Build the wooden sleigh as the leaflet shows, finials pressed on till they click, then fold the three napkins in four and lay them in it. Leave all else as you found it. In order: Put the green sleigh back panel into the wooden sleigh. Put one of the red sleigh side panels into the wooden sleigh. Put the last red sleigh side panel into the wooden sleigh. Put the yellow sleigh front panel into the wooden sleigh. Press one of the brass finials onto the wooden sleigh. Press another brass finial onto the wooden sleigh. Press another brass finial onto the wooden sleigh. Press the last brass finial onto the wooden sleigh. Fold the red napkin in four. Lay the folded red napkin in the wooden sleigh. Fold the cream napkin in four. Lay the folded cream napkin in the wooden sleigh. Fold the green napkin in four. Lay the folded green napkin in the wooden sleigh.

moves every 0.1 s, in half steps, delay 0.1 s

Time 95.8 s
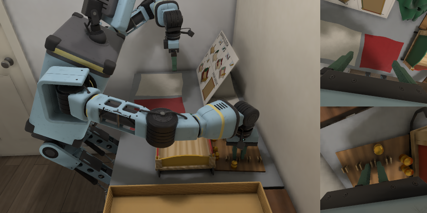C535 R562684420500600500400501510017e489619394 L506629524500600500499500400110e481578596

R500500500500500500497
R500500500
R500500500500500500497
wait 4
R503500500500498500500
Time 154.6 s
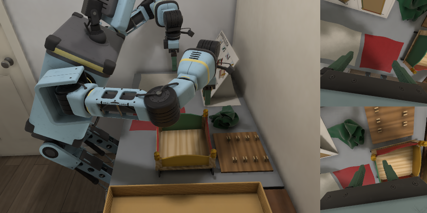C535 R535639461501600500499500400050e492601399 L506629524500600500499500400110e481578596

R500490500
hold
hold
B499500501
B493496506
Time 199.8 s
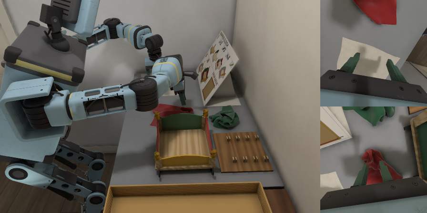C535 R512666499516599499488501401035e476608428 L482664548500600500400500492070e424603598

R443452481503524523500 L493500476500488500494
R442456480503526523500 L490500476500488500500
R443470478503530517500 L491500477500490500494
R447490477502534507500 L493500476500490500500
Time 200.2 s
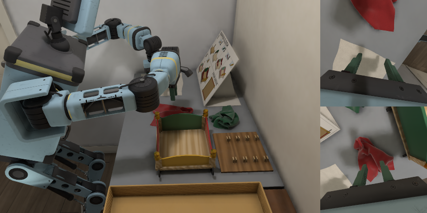C535 R499657495502600500469501405035e477605421 L480664543500600500401500484058e425603596

R450506477500536503503 L493500476500490500494e510492490
R450510477500536503500 L491500477500488503500
R450512477500536503500 L491500477499488501494
R452510478500536500500e501498470 L491500475500490500500
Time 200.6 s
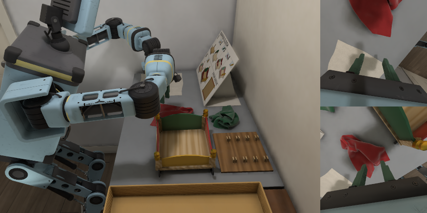C535 R489659490500600500445500417038e477607413 L478664537499600500403499475046e427602594

R453510477500534500500 L493500476500490500495
R454508478500534500500 L491500477500490500500
R462508482500528500500 L494500480500492500497
R472506486499520501500 L497500486500494500500
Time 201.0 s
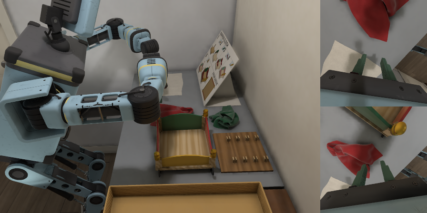C535 R479661485501600500426501432038e477607408 L477664532500600500405500469038e429602592

R483504492499514501500 L497500492
hold
hold
hold
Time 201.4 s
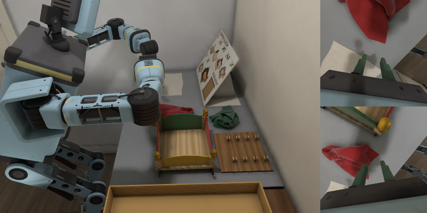C535 R477661484500600500422500437038e477607407 L476664531500600500405500468038e430602592

R500500497 L500506494
R500500494 L498514487
R501500490 L498526479500504500500
R500500486 L498534470500506500500
R498502484 L500538466500506500500
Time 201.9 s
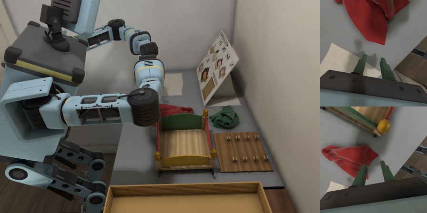C535 R477661483500600500422500437038e477607405 L476668528499600500405499469038e432605589

R498502484 L498540465500506500500e519514477
R501500484 L497544469e517514480
R501500484 L498546473500504500500
R498500484 L498548482
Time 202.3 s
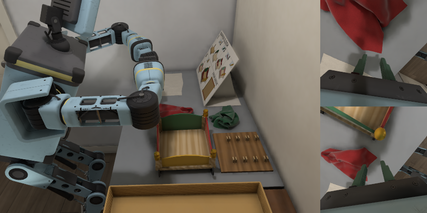C535 R477662479500600500422500437038e477607402 L476677521499600500404499472038e436609584

R500500486 L500546489
R500500489 L500536494
R500500492 L500524497
L500512500
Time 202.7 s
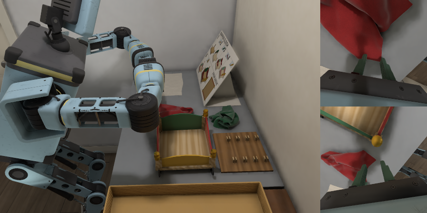C535 R477662477500600500422500437038e476607399 L476685519499600500404499474038e437612583

L500504500
hold
L500500500
hold
L500504500
L500506500
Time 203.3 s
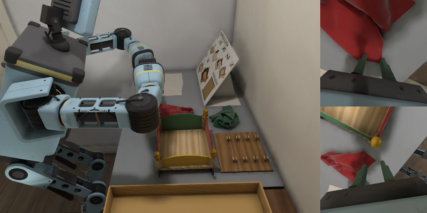C535 R477662476500600500422500437038e476607399 L476687519499600500404499474038e437614583

L500506500
L500506500
L500506500
L500506500
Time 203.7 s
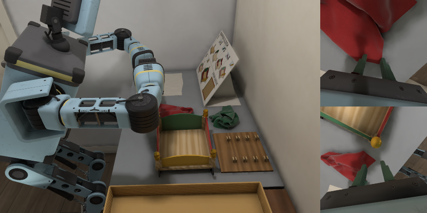C535 R477662476500600500422500437038e476607399 L476688519499600500404499474038e437614582

L500506500
L500508500500500500490
L500508500500500500490
hold
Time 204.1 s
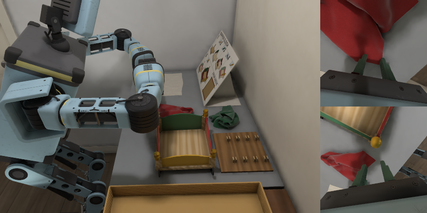C535 R477661476500600500422500437038e476607399 L476688519500600500404500473028e437615582

L497506500
L497506500499500501492
hold
hold
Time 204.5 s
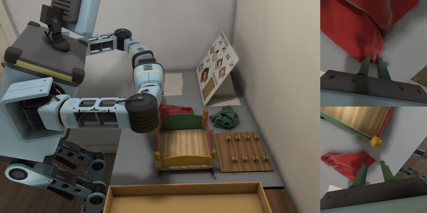C535 R477662476500600500422500437038e476607399 L476688519500600500404500473020e437615583

L497506500500500500503
L497506500500500500492
L497508500500500503490
hold
